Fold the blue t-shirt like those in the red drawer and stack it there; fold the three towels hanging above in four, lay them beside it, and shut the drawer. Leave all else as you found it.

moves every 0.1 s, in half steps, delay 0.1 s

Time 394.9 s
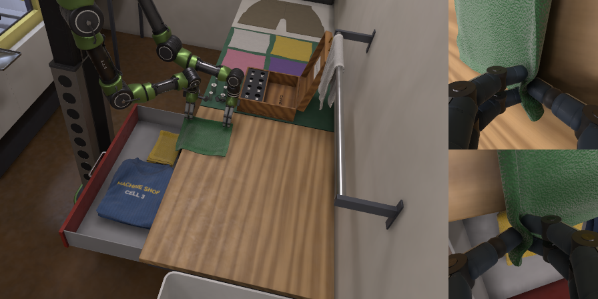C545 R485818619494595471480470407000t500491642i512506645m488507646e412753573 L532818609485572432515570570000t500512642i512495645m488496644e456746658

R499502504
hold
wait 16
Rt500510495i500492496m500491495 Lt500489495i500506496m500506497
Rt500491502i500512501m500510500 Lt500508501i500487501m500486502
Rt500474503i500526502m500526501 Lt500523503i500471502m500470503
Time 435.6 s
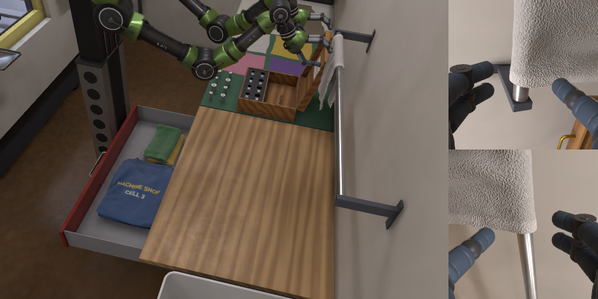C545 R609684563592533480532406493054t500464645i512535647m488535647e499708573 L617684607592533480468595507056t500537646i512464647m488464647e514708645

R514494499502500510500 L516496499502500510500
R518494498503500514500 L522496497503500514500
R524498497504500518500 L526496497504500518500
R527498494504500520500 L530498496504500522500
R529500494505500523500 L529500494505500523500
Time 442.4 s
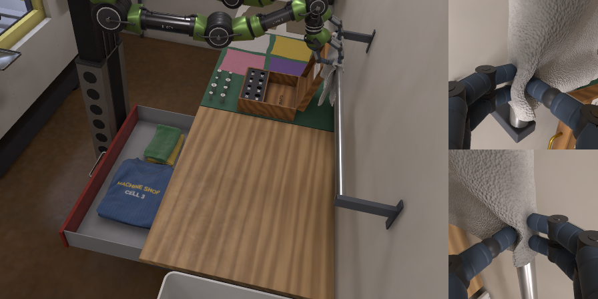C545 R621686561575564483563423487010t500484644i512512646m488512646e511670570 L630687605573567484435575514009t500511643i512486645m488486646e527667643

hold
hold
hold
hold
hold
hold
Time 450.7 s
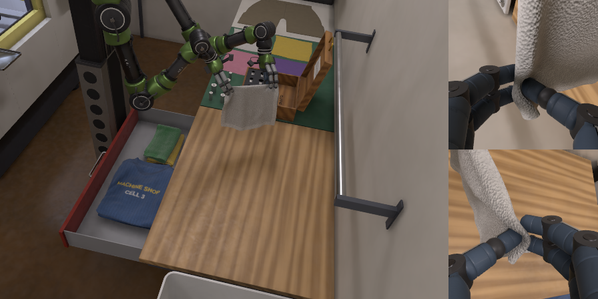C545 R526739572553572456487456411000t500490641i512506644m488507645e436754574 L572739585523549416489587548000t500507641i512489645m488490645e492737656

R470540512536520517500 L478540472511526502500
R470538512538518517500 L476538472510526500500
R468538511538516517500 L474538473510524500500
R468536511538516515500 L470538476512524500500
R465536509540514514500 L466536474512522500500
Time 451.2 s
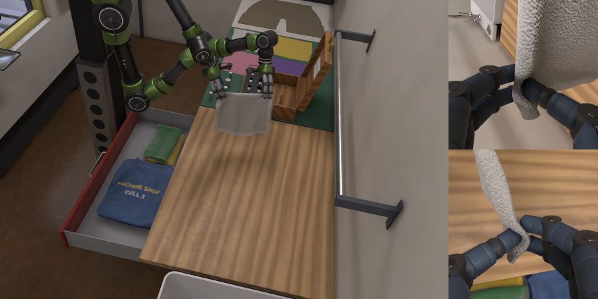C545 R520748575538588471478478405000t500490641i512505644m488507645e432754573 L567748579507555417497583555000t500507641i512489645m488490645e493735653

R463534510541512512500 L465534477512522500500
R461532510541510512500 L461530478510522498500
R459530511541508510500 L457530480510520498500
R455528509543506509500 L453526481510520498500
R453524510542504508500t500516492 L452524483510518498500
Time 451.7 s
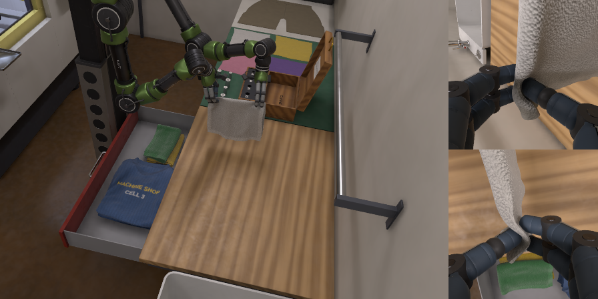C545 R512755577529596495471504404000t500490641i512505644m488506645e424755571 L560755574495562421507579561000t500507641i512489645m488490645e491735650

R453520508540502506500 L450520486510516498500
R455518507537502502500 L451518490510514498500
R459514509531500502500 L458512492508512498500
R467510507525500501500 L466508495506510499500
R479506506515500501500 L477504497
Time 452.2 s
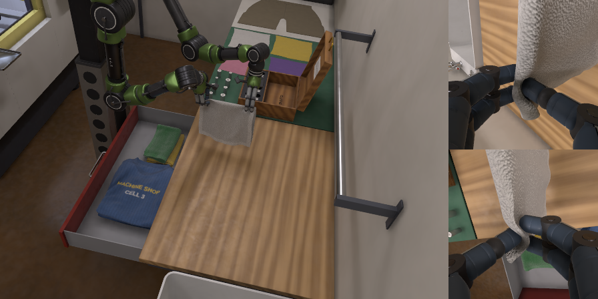C545 R503759580526594521470529409000t500490642i512505643m488506645e412755573 L550759571488567427515574565000t500507641i512489645m488490645e487736648

hold
R495500503502500502500
hold
hold
hold
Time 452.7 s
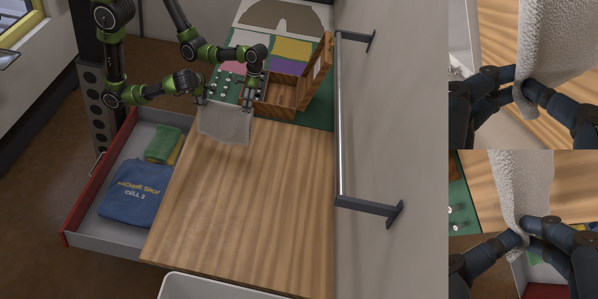C545 R501760580525593526469533411000t500490642i512505643m488506645e410755574 L548760571487568428516574566000t500507641i512489645m488490645e486737647

hold
L499498504
hold
hold
hold
hold
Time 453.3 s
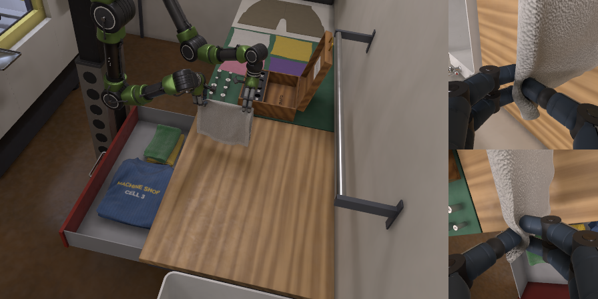C545 R501760580525593526469533411000t500490642i512505643m488506645e410755574 L548760571487568428516574566000t500507641i512489645m488490645e486737647

hold
B498498500
B489492499
B477484499
B466476499
R485496495502500498500 B460471498
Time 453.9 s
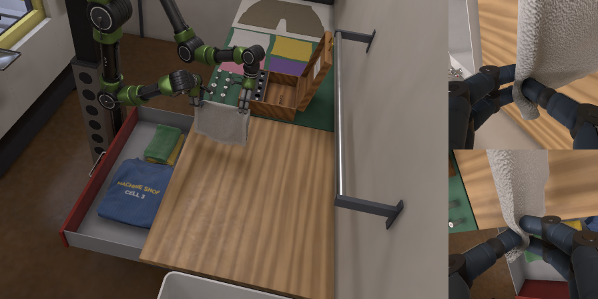C545 R498760578525594525469532411000t500490642i512505643m488506645e404755572 L544761569486567427516574565000t500507641i512489645m488490645e480737645

B459471498
B466476498
B478485499
hold
hold
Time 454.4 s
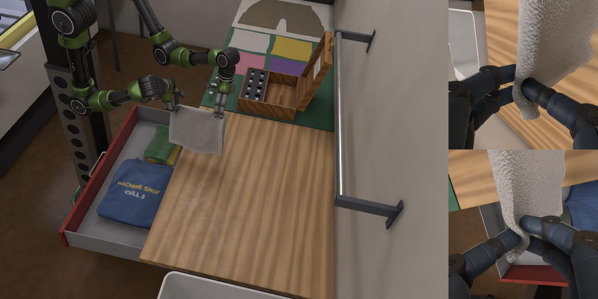C545 R472759567526593526469534411000t500490642i512505643m488506645e383755563 L519759557487568428518573566000t500507641i512489645m488490645e460737635

hold
hold
L489496494
hold
hold
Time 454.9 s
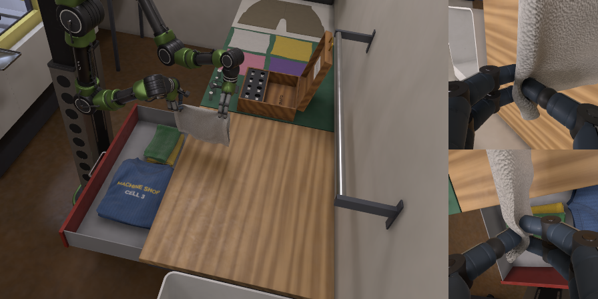C545 R475760569525593526469533411000t500490642i512505643m488506645e383755563 L522760559486568428517574566000t500507641i512489645m488490645e460737636

hold
R505500503
hold
hold
hold
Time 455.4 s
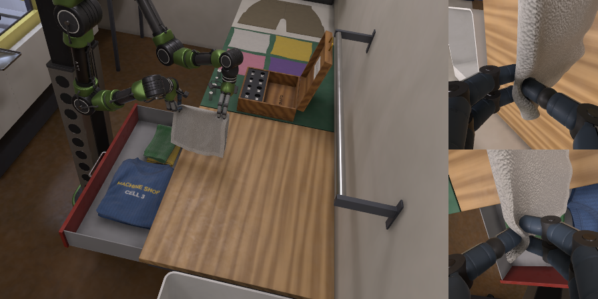C545 R475760568525593526469533411000t500490642i512505643m488506645e383755563 L522760559486568428517574566000t500507641i512489645m488490645e460737635

hold
hold
hold
R499506494501496504500 L499506494
R497514486504490507500 L496514489500500502500
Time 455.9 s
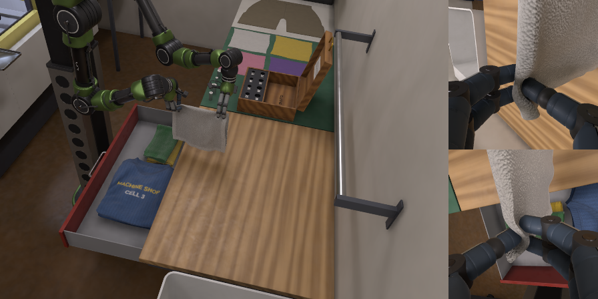C545 R474760568526593526469533411000t500490642i512505643m488506645e383755563 L521760558486568428517574566000t500507641i512489645m488490645e460737636

R494524483505484513500 L490524484
R494532483505480515500 L491530486503498503500
R497538495499480516500 L493538495
R500544510489484517500 L498544509505498503500
R503544532479490515500 L502546530504500501500
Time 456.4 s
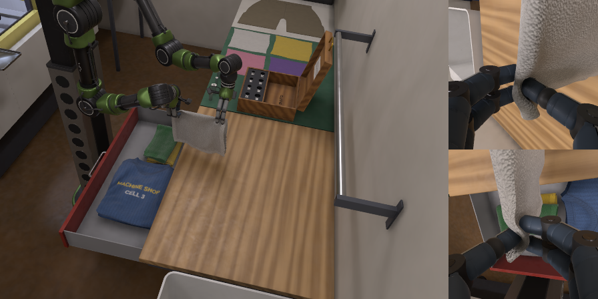C545 R474765565515594530475533409000t500490642i512505643m488506645e389755561 L520765556485568428515573567000t500507641i512489645m488490645e459737635

R507544550472496512500 L506544548506500501500
R509544561467500509500 L509544559506500499500
R512544567465500508500 L511544561
R512544567464500506500 L511546561506500499500
R512544567464500506500 L511544561506500499500
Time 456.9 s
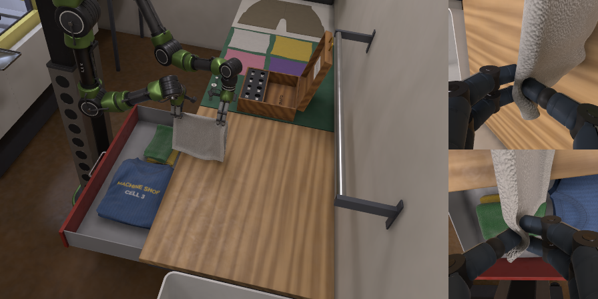C545 R476776575504600509477510403000t500490642i512505643m488506645e390755561 L522776566485571431515571569000t500507641i512489645m488490645e457740639

R512546565468500505500 L511546561506500499500
R512546563471498506500 L511546561
R509548561475498505500 L511548559503500497500
R509548561478500505500i500487494 L509550559
R509550559482500504500 L510550557
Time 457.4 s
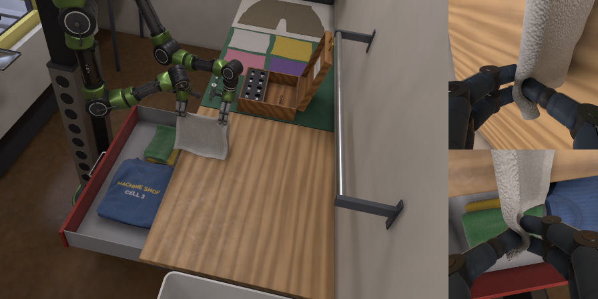C545 R479786588499599487477487403000t500490641i512505644m488506645e394755561 L525786578486573433516568572000t500507641i512489645m488490645e456743645

R509552559484500503500 L508552558502500500500
R510552557484498503500 L510552555
R510554557484498503500 L510552555502500500500
R510554555486498503500 L510554555
R510554555490500502500 L510554555
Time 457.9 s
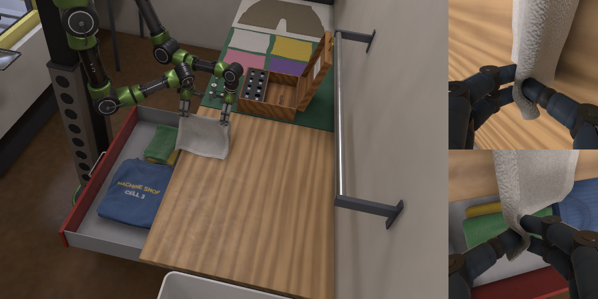C545 R481797599496597474479474406000t500490641i512506644m488506645e400755564 L527797590486574434516567572000t500507641i512489645m488490645e454745650

R510552555 L507552554
R508552556498500502500 L507552554498498500500
R509552553 L509552553
R507552554 L509552553498500500500
R509550549 L509550551498500498500
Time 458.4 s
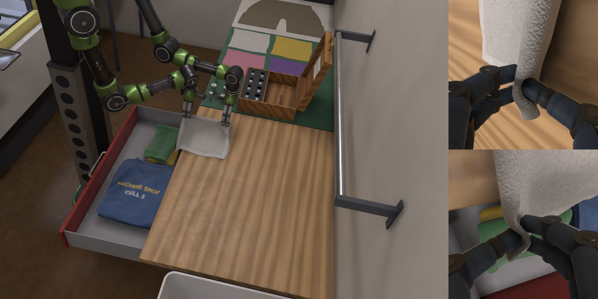C545 R483809611494595471479470407000t500490641i512506644m488506645e406754569 L530809601486573433515568572000t500507641i512489645m488490645e454746654

R508546545502498500500 L508546545
R506538538 L506538538498500500500
R502528530 L504528530
R502516518 L502516518
hold
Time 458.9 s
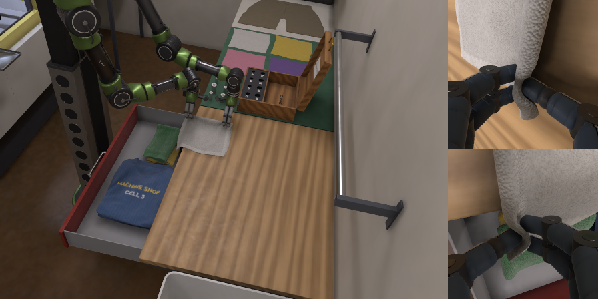C545 R485817619494596471480471407000t500490641i512506644m488506645e411752573 L532817609485572432515569570000t500507641i512489645m488490645e456745657

R498502502
hold
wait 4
R500500498 L500500498
hold
hold
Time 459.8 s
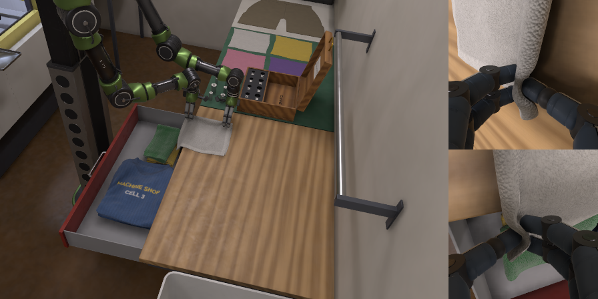C545 R485818620494596471480471406000t500490641i512506644m488506645e412752574 L532818610485572432515569571000t500507641i512489645m488490645e456745657

L498498498
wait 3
Rt500512495i500491496m500489494 Lt500488494i500512494m500513494
Rt500497501i500507501m500505500 Lt500505500i500497499m500497499
Rt500478504i500524503m500522502 Lt500525504i500479502m500479502
Rt500471504i500530502m500529501 Lt500530505i500475502m500476502
Rt500473503i500527502m500526501 Lt500529503i500475501m500474501
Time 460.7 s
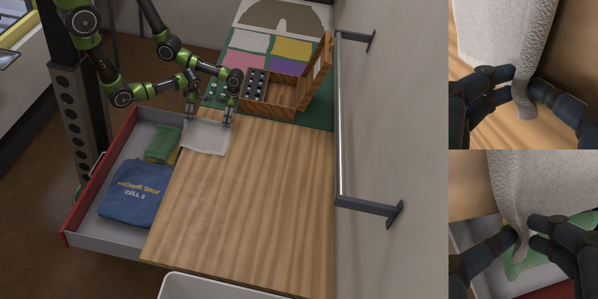C545 R486818620494596471480471406020t500480644i512517646m488517646e412752574 L532818610485572432515569571021t500519644i512480646m488481646e456745657

Rt500486501i500515500 Lt500517501i500486500m500486500
Rt500496500 L496504501500500500500t500516501i500494500
Lt500517501i500499500
L497506503t500518501
Lt500520501
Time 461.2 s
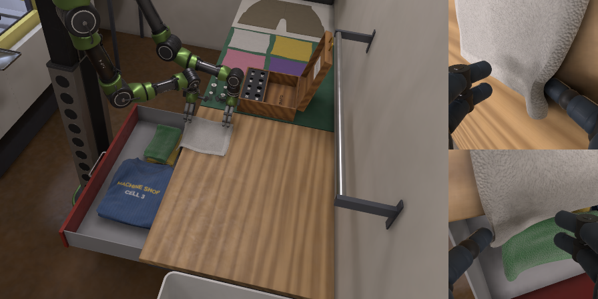C545 R485818620495596472480471406059t500461646i512538647m488537647e412752574 L532817609486572432515569570050t500529644i512462647m488462647e456745657

Lt500522501
Lt500523501
Lt500524500
Lt500526500
Lt500527500
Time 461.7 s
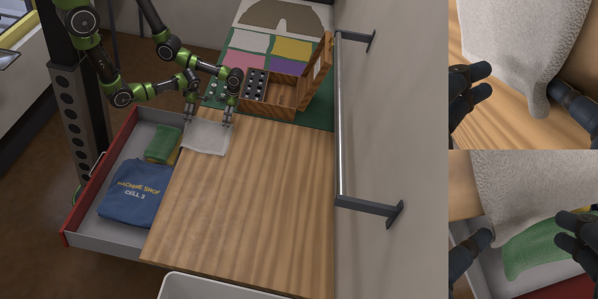C545 R485818620495596472480471406059t500461646i512538647m488537647e412752574 L532817609486572432515570570052t500532644i512462647m488462647e456745657

Lt500527500
Lt500528500
Lt500529500
Lt500530500
Lt500531499
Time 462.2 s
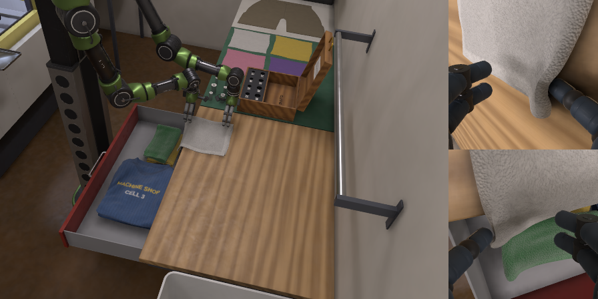C545 R485818620495596472480471406059t500461646i512538647m488537647e412752574 L532816609486572432515570570055t500534645i512462647m488462647e456745657

Lt500532499
hold
R501494504 L499510513t500533498
R502482508 L501504522t500533498
R501468512 L501494535t500534497
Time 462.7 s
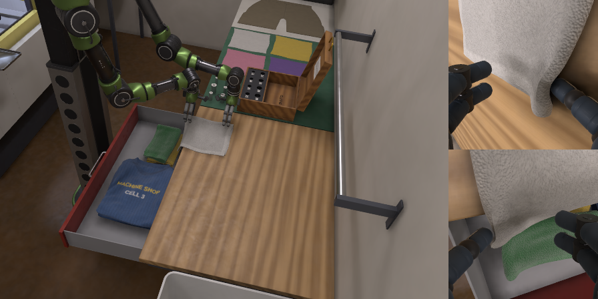C545 R485818620495596472480471406059t500461646i512538647m488537647e412752574 L532816609486572432515570570056t500535645i512462647m488462647e456745657

R499456516500498500500 L501482543500498500500
R492452510499492496500 L497476544500492498500
R483458496498480490500 L487474534499482496500t500522497
R471468478499470484500 L474476522496474493500t500512498
R462476465498464480500 L462476514496468491500t500502500
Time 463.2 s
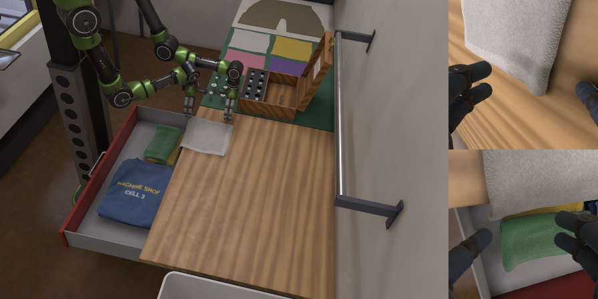C545 R485810622498596471484471406059t500461646i512538647m488537647e411752574 L533812616489572432513569571081t500560644i512462647m488462647e453747660

R458480458497462478500 L453474512496466491500t500491502
R460484457495462478500 L449474511496466491500t500479502
R463486459493462479500 L445476512494468491500t500478501
R465490461493462479500 L443478510494468491500t500483500
R463494461491462477500 L439480511492468491500t500491500
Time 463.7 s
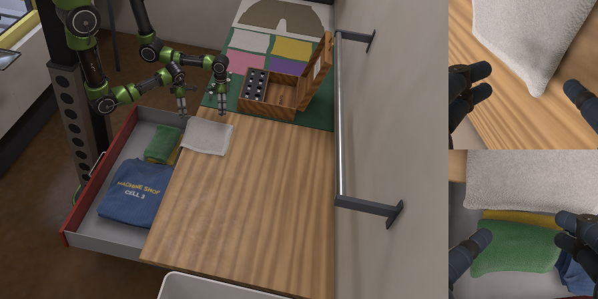C545 R478806614520594471505470405059t500461646i512538647m488537647e397755565 L525807619510570430501571571069t500548646i512462647m488462647e434753664

R463496461489462478500 L433480512492468490500
R463498461489462478500 L429482513490468490500
R463500461487464478500 L427484512490468490500
R463502461487464478500 L425488512490468490500
R465504461485466477500 L425490512490468490500
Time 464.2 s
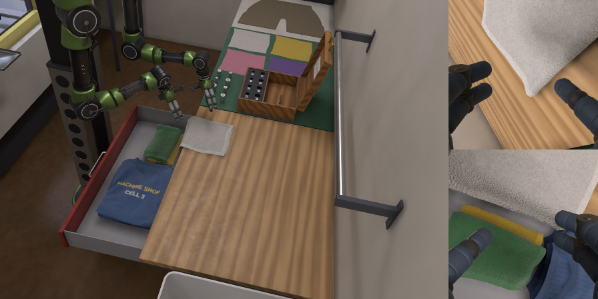C545 R470805605544586474526460412059t500461646i512538647m488537647e382755554 L510802622534564431489576565060t500539646i512462647m488462647e412755669

R465506461483466477500 L423492513488468490500
R467510462482466475500 L422494511488468490500
R468512464480466476500 L421498511487470488500
R468514466480468476500 L422502509487470488500
R470516466478470476500 L422506509485470489500
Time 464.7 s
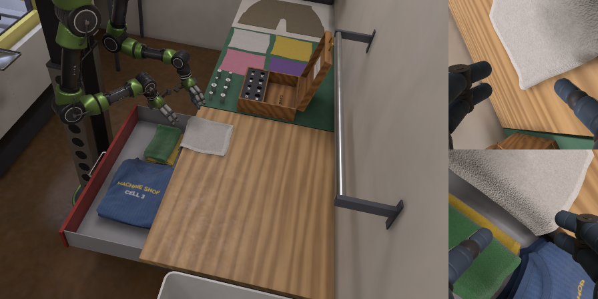C545 R464807597564573477538444427059t500461646i512538647m488537647e370751543 L495801625554555436481581555060t500539646i512462647m488462647e389751676

R470518467478470476500 L426508508485470489500
R473520469476472476500 L428512507485470489500
R475522471476472476500 L430514507485472487500
R478524472474474475500 L432520507483472487500
R480526474474474475500 L436524506483472487500
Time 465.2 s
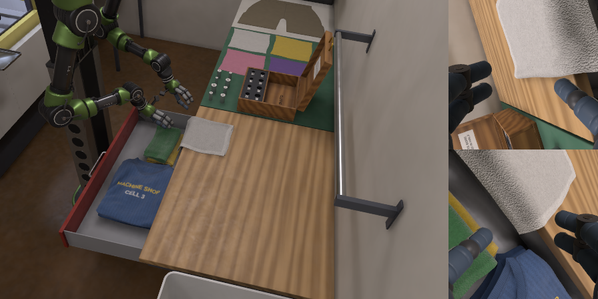C545 R459810591580558482541426446059t500461646i512538647m488537647e363747533 L480803626571544445478588542060t500539646i512462647m488462647e374743691

R480528476474474475500 L441530502481472488500
R483530477474476475500 L445532502481474488500
R486532481472478473500 L451538500481474488500
R488534482472480473500 L457542499481474486500
R491534486472480473500 L466546495481474486500
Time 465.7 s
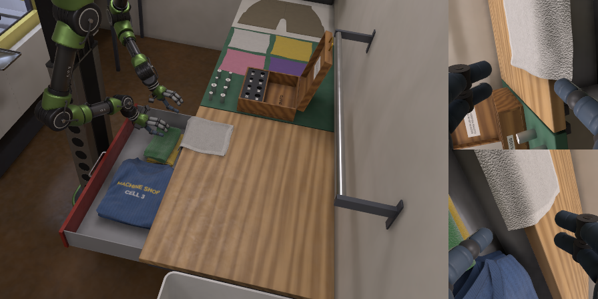C545 R456815586590540487534412466059t500461646i512538647m488537647e364744524 L469809627583532454479594528060t500539646i512462647m488462647e386738714

R494536489472482473500 L474550493478474484500
R496536493472484473500 L482552492478474484500
R499534496472486473500 L486554491481476486500
R500528498476488476500 L490550492483480487500
R500524498482490481500 L492544493486484491500
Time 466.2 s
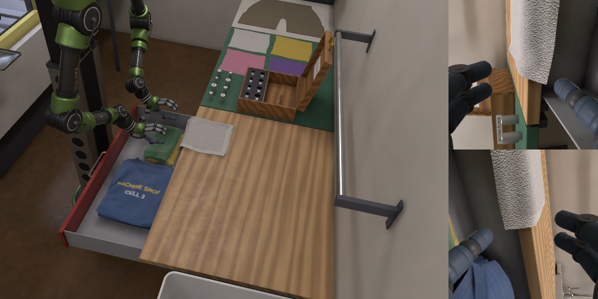C545 R455823584598518493517402492059t500461646i512538647m488537647e373745523 L464820626593515467487599509060t500539646i512462647m488462647e414744714

R500516500487492486500 L495532495490488494500
R500510500
hold
hold
hold
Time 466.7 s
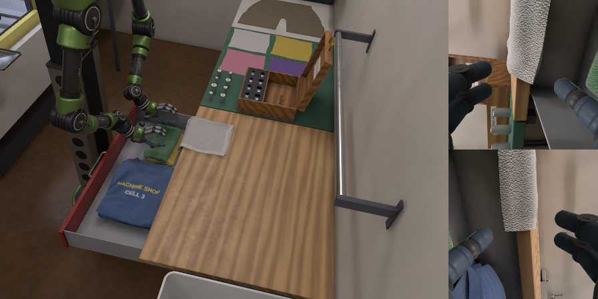C545 R455825584599510496510400499059t500461646i512538647m488537647e377747525 L464825625596510473490599503060t500539646i512462647m488462647e418747706

hold
L500500500
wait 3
R506502501t500492500i500508500m500508500 L506502501500500498500
R512506499t500491500m500509500 L512504499
R520510500500500498500 L520508500498500498500
R526512498499498496500 L529508500497500497500
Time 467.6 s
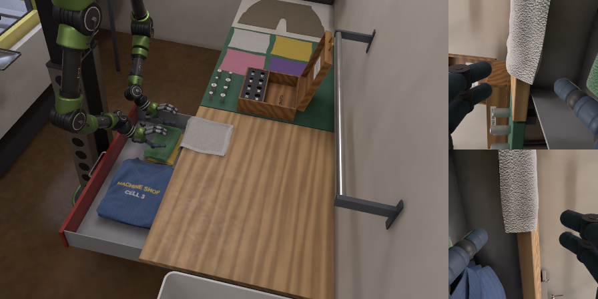C545 R456826584599510496510401499072t500455646i512544647m488544647e376747526 L465826625596510473491600503060t500539646i512462647m488462647e417747706

R534514497499498496500 L535510501
R538514496499498496500i500501500 L539510500499500494500
R542510495499498496500 L540508497
R543508493499498496500 L540506495499500496500
R545504492499498496500 L540504495499500496500
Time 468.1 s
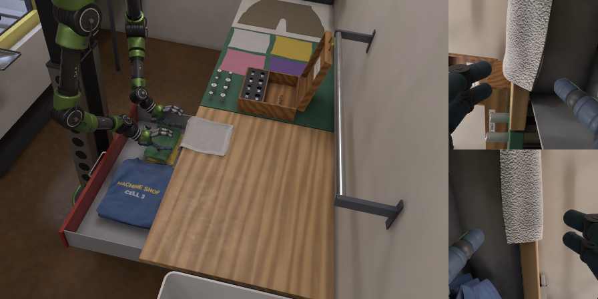C545 R464828583600507497507400500076t500453646i512546647m488546647e371749533 L473828625596507473494600502060t500539646i512462647m488462647e409749703

R545502492 L538502496
R543500493500498498500 L536502496
R543500493500498498500 L536500496500500498500
R541500493502498498500 L532500495
R537500492502498498500 L528500496500500498500
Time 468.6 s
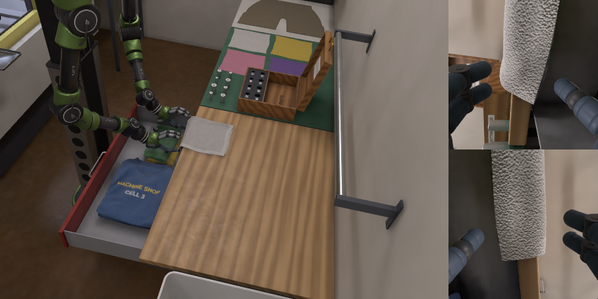C545 R472829582600505499505400501076t500453646i512546647m488546647e369751542 L480828624596505473495600501060t500539646i512462647m488462647e402750697

R531500493 L522500497500500498500
R523500495 L518500496
R516500497
L506498499
hold
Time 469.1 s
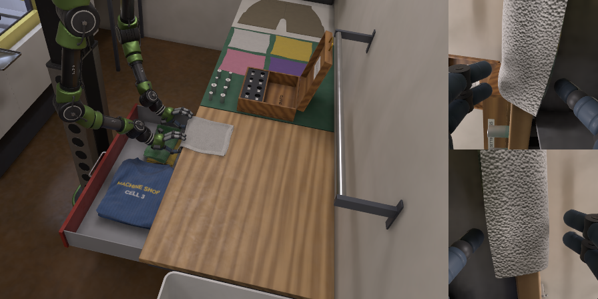C545 R479829581600504500504400500076t500453646i512546647m488546647e369752547 L485828623596503472497600501060t500539646i512462647m488462647e400751694

hold
R498500500500500498500
hold
hold
R500498500
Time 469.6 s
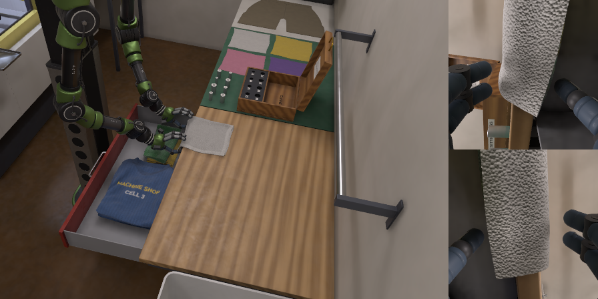C545 R479829581600504500504400500076t500453646i512546647m488546647e370752547 L485828623596503473497600501060t500539646i512462647m488462647e400751694

Rt500505500i500495500m500495500 Lt500495500i500505500m500505500
R504498499 L500498500
R504496499i500495500m500495500 L502494500t500495500i500505500m500505500
R502492500t500505500i500495500m500495500 L500490500t500495500i500505500m500505500
R498490500t500505500i500495500m500495500 L498488500t500495500i500505500m500505500
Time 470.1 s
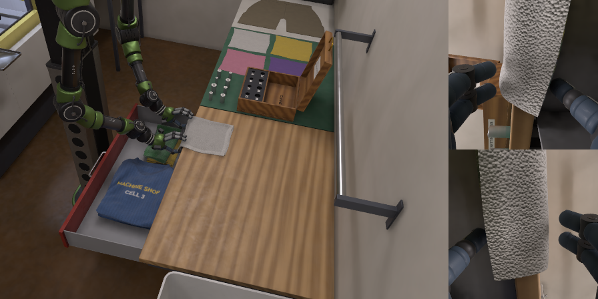C545 R480829581600503500503400500068t500457646i512542647m488542647e370752547 L485828623596503473497600501051t500535646i512466647m488466647e400751694

R494488501t500505500i500495500m500495500 L496488501t500495500i500505500m500505500
R490488502t500505500i500495500m500495500 L494488501t500495500i500505500m500505500
R486490501t500505500i500495500m500495500 L492488500t500495500i500505500m500505500
R482490502t500505500i500495500m500495500 L490488502t500495500i500505500m500505500
R478490505t500505500i500495500m500495500 L488490503t500495500i500505500m500505500
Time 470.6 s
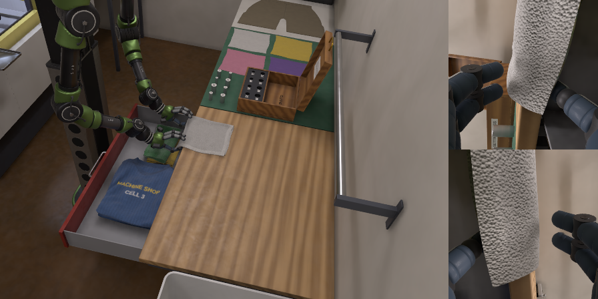C545 R478827581600503500503400500054t500464646i512535647m488535647e368751546 L485825623596504473497600501038t500528646i512473647m488473647e400750696

R477488505t500505500i500495500m500495500 L490490502t500495500i500505500m500505500
R477486505t500505500i500495500m500495500 L492492502t500495500i500505500m500505500
R480484504t500505500i500495500m500495500 L494492501t500495500i500505500m500505500
R484484503t500506500i500495500m500495500 L496494501t500495500i500505500m500505500
R488486503t500506500i500495500m500495500 Lt500495500i500505500m500505500
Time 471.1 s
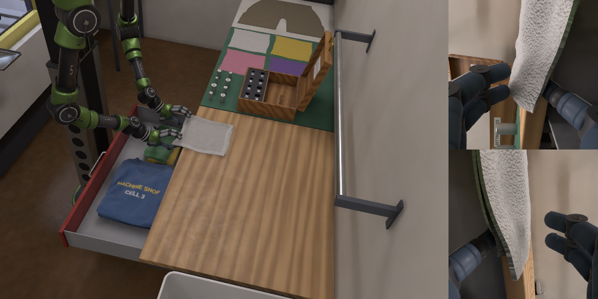C545 R474824582600503500503400500039t500472646i512528647m488528647e366750541 L483823623596504473497600501022t500520646i512481647m488481647e400749698

R492490502t500506500i500495500m500495500 L500500500t500495500i500505500m500505500
R498492500t500506500i500495500m500495500 L502502500t500495500i500505500m500505500
R502494500t500506500i500495500m500495500 L504502499t500495500i500506500m500505500
R504496499t500506500i500495500m500495500 L504504499t500494500i500506500m500506500
R506498499t500506500i500495500m500495500 L502504500498502500500t500494500i500506500m500506500
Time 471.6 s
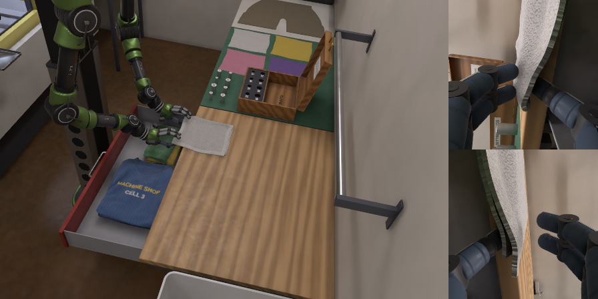C545 R473822582600503500503400500025t500480646i512521647m488521647e365749540 L483823623596503473497600501010t500514646i512487647m488486647e400749698

R506502499t500506500i500495500m500495500 L500504500t500494499i500506499m500507499
R506504499t500506500i500495500m500495500 L500504500t500498499i500507499m500508499
R504506499t500506500i500495500m500495500 L498504500500500500500i500508499m500509499
R504506499t500506500i500495500m500495500 Li500508499
R502506500t500506500i500495500m500495500 Li500508498m500509498
